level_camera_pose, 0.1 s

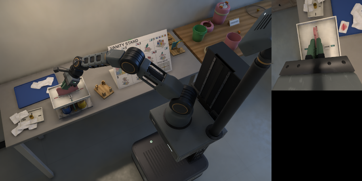R -397 1032 770, -61 74 -30, -44 0 90, 4. Base. Camera 1219, 1 81 59, 100 -1 0
R401758442439574470456500590004 B500500500

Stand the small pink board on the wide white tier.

R401759442439574470456500590000
